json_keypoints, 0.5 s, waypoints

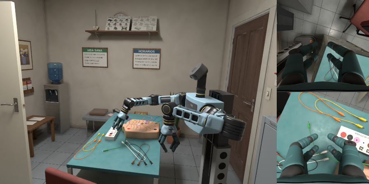R 655 -157 144, 48 15 -87, 17 -98 -7, 23, tips 18 -20 131, 19 20 131, -19 20 131, -19 -20 131. L 369 320 211, 0 10 -99, 100 0 0, 23, tips 19 19 131, 19 -20 131, -19 -20 131, -19 19 131. Base. Camera 650 1183 693, -12 -97 -19, -99 12 2
{"right": {"points": [597.9, -174.3, 248.3, 651.7, -135.5, 146.0, 658.9, -177.9, 142.8], "thumb": [18.5, -19.8, 130.8], "index": [18.6, 19.5, 131.5], "middle": [-18.6, 20.1, 131.1], "ring": [-18.6, -19.6, 131.4]}, "left": {"points": [369.0, 308.1, 330.2, 390.1, 320.3, 210.8, 347.3, 320.1, 210.9], "thumb": [18.6, 19.3, 130.8], "index": [18.6, -19.7, 130.7], "middle": [-18.6, -19.7, 130.7], "ring": [-18.6, 19.5, 131.3]}, "base": [0.0, 0.0, 0.000]}

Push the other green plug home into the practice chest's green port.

{"right": {"points": [614.1, -93.3, 168.6, 700.1, -41.0, 99.7, 713.8, -82.9, 99.1], "thumb": [18.5, -20.2, 130.9], "index": [18.6, 19.4, 131.5], "ring": [-18.6, -19.5, 131.5]}, "left": {"points": [368.2, 308.0, 330.5, 389.5, 320.1, 211.1, 346.5, 319.9, 211.2], "thumb": [18.6, 20.0, 130.7], "index": [18.6, -20.0, 130.8], "middle": [-18.6, -20.0, 130.8], "ring": [-18.6, 20.1, 130.7]}, "base": [0.2, 0.0, 0.000]}
